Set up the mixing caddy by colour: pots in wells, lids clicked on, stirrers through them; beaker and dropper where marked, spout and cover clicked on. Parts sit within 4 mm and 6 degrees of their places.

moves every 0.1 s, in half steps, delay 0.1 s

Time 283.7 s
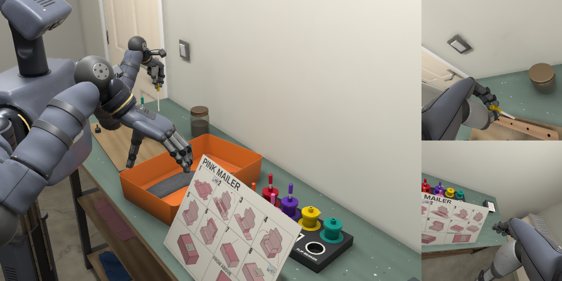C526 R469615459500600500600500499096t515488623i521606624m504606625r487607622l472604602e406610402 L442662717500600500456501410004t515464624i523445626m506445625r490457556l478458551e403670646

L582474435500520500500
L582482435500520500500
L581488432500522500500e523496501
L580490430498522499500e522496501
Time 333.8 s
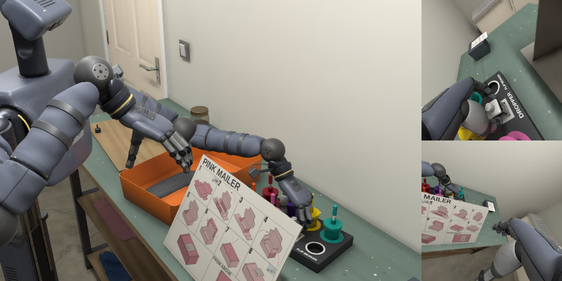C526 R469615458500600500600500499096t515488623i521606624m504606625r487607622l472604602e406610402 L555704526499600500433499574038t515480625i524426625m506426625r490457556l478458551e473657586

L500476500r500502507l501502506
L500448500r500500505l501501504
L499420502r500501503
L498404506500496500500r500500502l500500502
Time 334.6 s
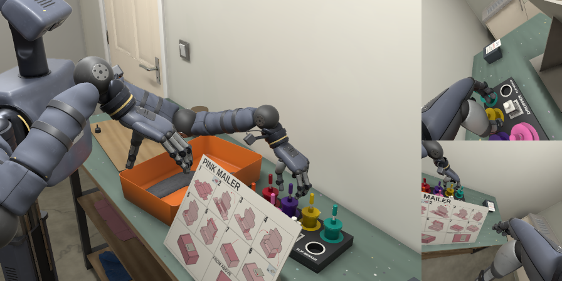C526 R469615458500600500600500499096t515488623i521606624m504606625r487607622l472604602e406610402 L551678533500600500424500565044t515483625i524423625m506424625r490459564l478460558e475654595

L448492597501470503500r500500502
L446498596501468503500r500501501
L446502596499468502500l501501501
L446502596500468500500
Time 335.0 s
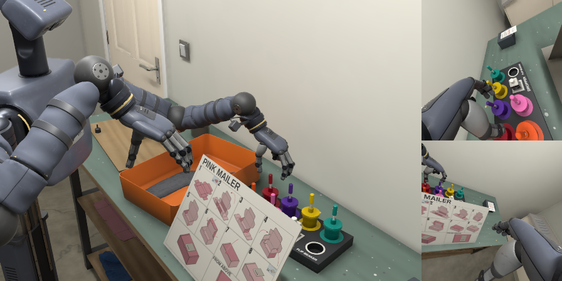C526 R469615458500600500600500499096t515488623i521606624m504606625r487607622l472604602e406610402 L540676554500600500411500546062t515492625i524415625m506414625r490460566l478460559e467658614

L446502596502466501500
L444502596501464503500
L444502596499464502500
L443502593499464502500
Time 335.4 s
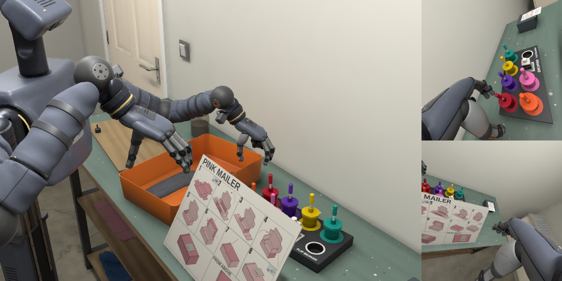C526 R469615458500600500600500499096t515488623i521606624m504606625r487607622l472604602e406610402 L528676575500600499402500521063t515492625i524415625m506414625r490460566l479461560e455660631

L440502594501464503500
L440502594502462501500
L441502592502462501500
L442502590501462503500
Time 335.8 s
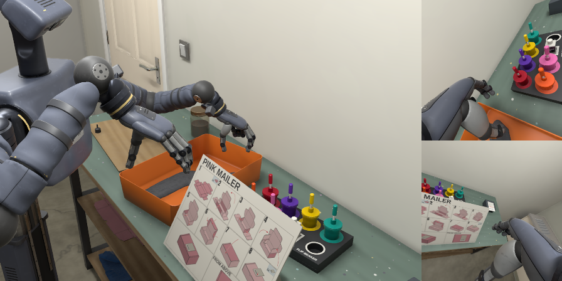C526 R469615458500600500600500499096t515488623i521606624m504606625r487607622l472604602e406610402 L515676595500600499400500494063t515492625i524415625m506414625r490460566l479461560e440657646

L440502590501462503500e424482546
L438502589502464501500e419496531
L438502589500464500500
L438502589499462502500
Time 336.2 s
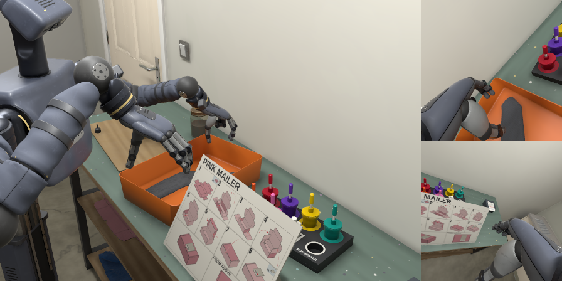C526 R469615458500600500600500499096t515488623i521606624m504606625r487607622l472604602e406610402 L502676614501600499406500467063t515492625i524415625m506414625r490460566l479461560e423654656

L436504588501460503500
L437504586501462503500
L435504585501462503500
L434502587502462501500
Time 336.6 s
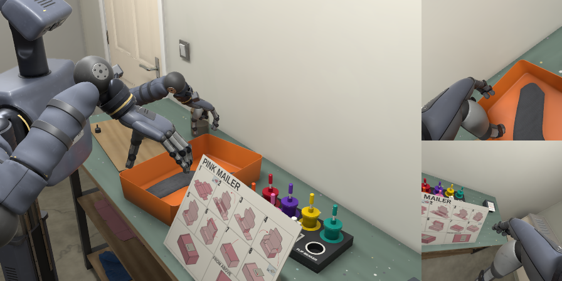C526 R469615458500600500600500499096t515488623i521606624m504606625r487607622l472604602e406610402 L488676632500600499419500442063t515492625i524415625m506414625r490460566l479461560e405660655

L433502586502462501500
L430502587501462503500e432512480
L430504587501462503500e437508480
L428504587501462503500e442508477
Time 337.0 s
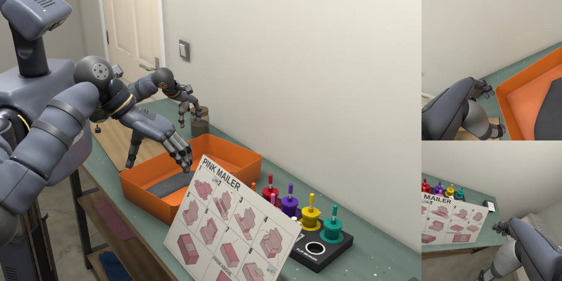C526 R469615458500600500600500499096t515488623i521606624m504606625r487607622l472604602e406610402 L474676650501600499438500421063t515492625i524415625m506414625r490460566l479461560e390664650

L429502585502462501500e447508475
L427502584502462501500e451504477
L425502583499464502500
L426502581499466502500
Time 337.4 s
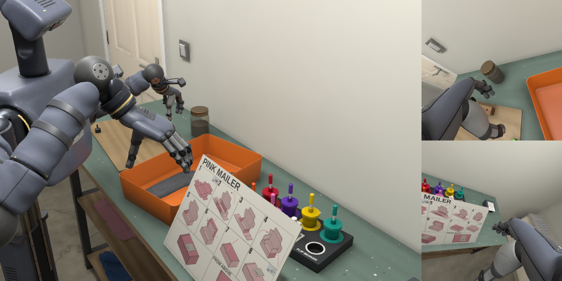C526 R469615458500600500600500499096t515488623i521606624m504606625r487607622l472604602e406610402 L458676669500600500463500407063t515492625i524415625m506414625r490460566l479461560e378666645

L427504580502466501500
L427504580502466501500e468496484
L425506579502468501500e471494487
L425508579502468501500e476496490
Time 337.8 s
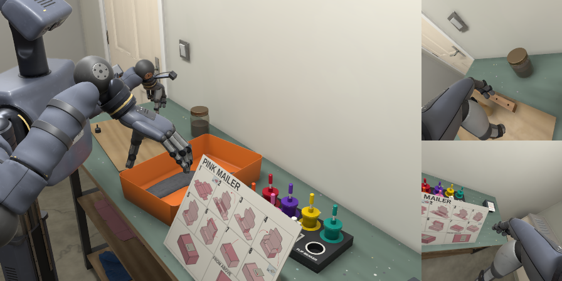C526 R469615458500600500600500499096t515488623i521606624m504606625r487607622l472604602e406610402 L442677686500600499487499401063t515492625i524415625m506414625r490460566l479461560e371666640

L426514577502470501500e481496490
L428518571502472501500e484496491
L436522562500476500500e488498493
L448526550500480500500
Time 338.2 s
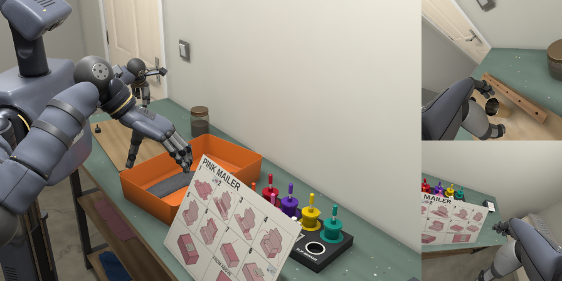C526 R469615458500600500600500499096t515488623i521606624m504606625r487607622l472604602e406610402 L426680702500600499509499400063t515492625i524415625m506414625r490460566l479461560e366665638

L467528532502484501500
L482528516502490501500
L492518508
L499506502500498500500
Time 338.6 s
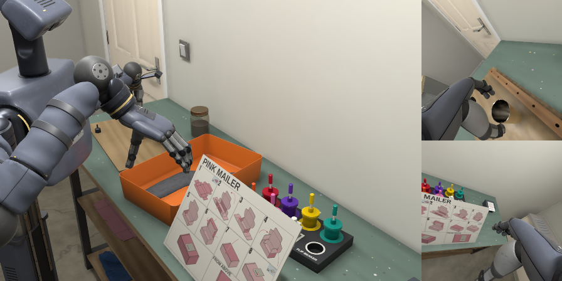C526 R469615458500600500600500499096t515488623i521606624m504606625r487607622l472604602e406610402 L419686709500600500519500402063t515492625i524415625m506414625r490460566l479461560e365666636

hold
hold
L500512500
L500524500
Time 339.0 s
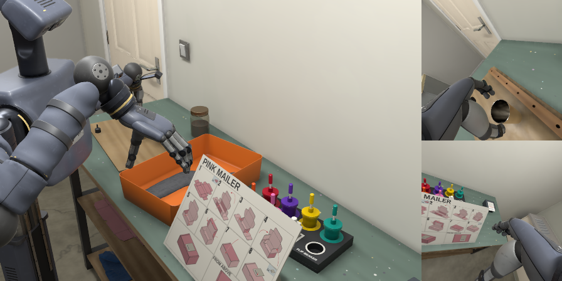C526 R469615458500600500600500499096t515488623i521606624m504606625r487607622l472604602e406610402 L419686709500600500520500402063t515492625i524415625m506414625r490460566l479461560e365666636

L500532500
L502532501t500496500i500504500m500504500
L501526498t500495500i500505500m500505500
L498518499i500505500m500505500
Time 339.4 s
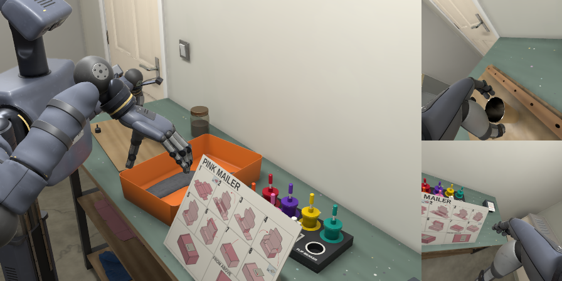C526 R469615458500600500600500499096t515488623i521606624m504606625r487607622l472604602e406610402 L419693709500600499520499402059t515491625i524416625m506416625r490460566l479461560e366668634

Lt500496500i500505500m500505500
L500502500t500496500i500505500m500505500
Lt500496500i500505500m500505500
Lt500496500i500505500m500505500
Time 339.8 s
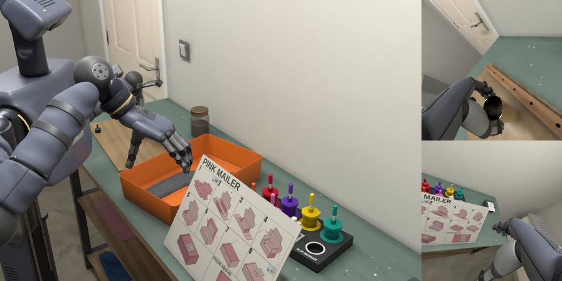C526 R469615458500600500600500499096t515488623i521606624m504606625r487607622l472604602e406610402 L419695709500600500520500402049t515486625i524422625m506422625r490460566l479461560e365669633

Lt500498500i500501500m500501500
Lt500491499i500503499m500502499r500499498l500499498
Lt501485498i499505499m500504499r500500497l501500497
Lt501485498i499506499m500506499
L500500500t501485498i499509499m500508498r500500497l501500497
Lr500500497
L500496500l500500497
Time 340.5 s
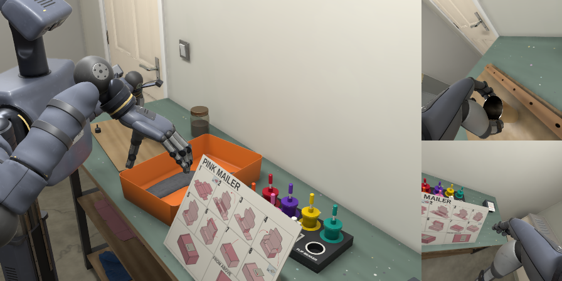C526 R469615458500600500600500499096t515488623i521606624m504606625r487607622l472604602e406610402 L419695709500600500520500402046t515484624i524423625m506423625r490460563l479461557e365669633

L500476500500504500500r500500497l500500498
L503448499502510501500e488478517
L508422497502520501500r500499497l500499498e486466527
L516406494500530500500e491462531
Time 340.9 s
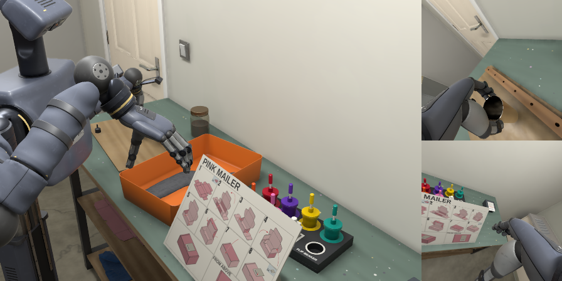C526 R469615458500600500600500499096t515488623i521606624m504606625r487607622l472604602e406610402 L419690709500600500516500401046t515485624i524424625m506424625r490460560l479461554e364667635

L531404489498534499500e499462537
L543412486500536500500r500499498l500499499
L558426481500536500500
L570438478500536500500
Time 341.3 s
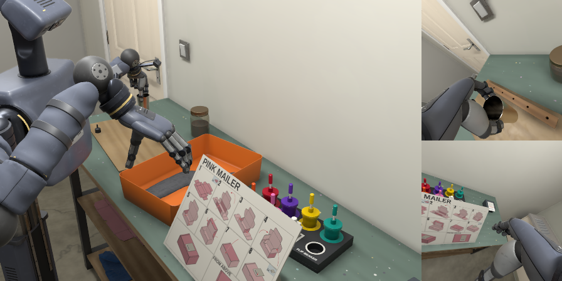C526 R469615458500600500600500499096t515488623i521606624m504606625r487607622l472604602e406610402 L426670707500600500492500400046t515485625i524424625m506424625r490459557l479460552e364659642

L581452474500536500500t502485498r499498499l500499499
L584466471500534500500
L579478473498530499500
L569488477498524499500e531484524
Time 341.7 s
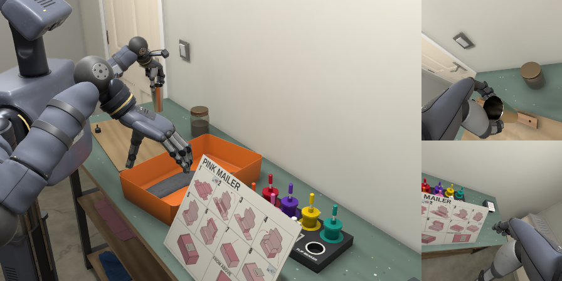C526 R469615458500600500600500499096t515488623i521606624m504606625r487607622l472604602e406610402 L442659701500600500466500406046t516485625i524424625m506424625r490457556l478458551e372654650

L551494483500516500500
L533496488501510498500
L516498494
hold
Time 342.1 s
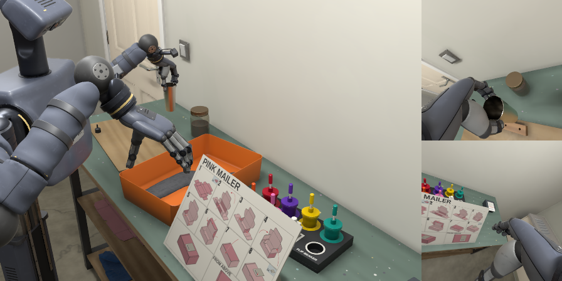C526 R469615458500600500600500499096t515488623i521606624m504606625r487607622l472604602e406610402 L454657697500600500453500412046t516485625i524424625m506424625r490457556l478458551e378652655

L500500500500500500500
hold
B500500499
B500500490
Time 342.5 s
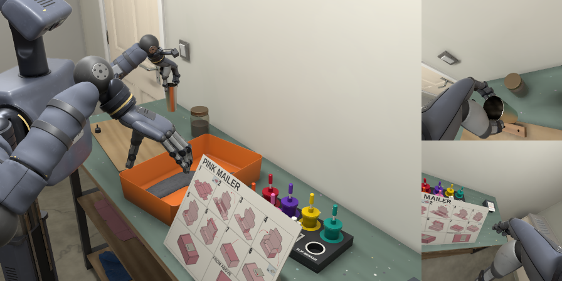C526 R469615458500600500600500499096t515488623i521606624m504606625r487607622l472604602e406610402 L455658697500600500453500412046t516485625i524424625m506424625r490457556l478458551e378652655

L498498499 B500500472
R499500497 L501496498 B500500454
R498500495 L502496494 B500500445
B500500445
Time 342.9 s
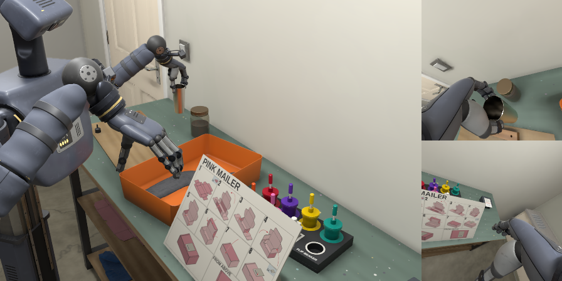C526 R463615452500600500600500491096t515488623i521606624m504606625r487607622l472604602e396610400 L467658691500600500446500416046t516485625i524424625m506424625r490457556l478458551e387652654

B500500454
B500500470
hold
L498502506
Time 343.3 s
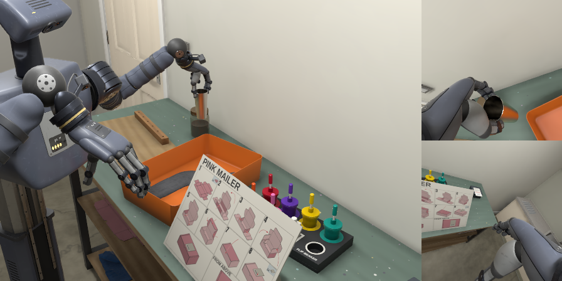C526 R450615439500600500597500478096t515488623i521606624m504606625r487607622l472604602e376610398 L487657675500600500435500424046t516485625i524424625m506424625r490457556l478458551e403652651

R501500503 Lt500485498m500507499
hold
hold
hold
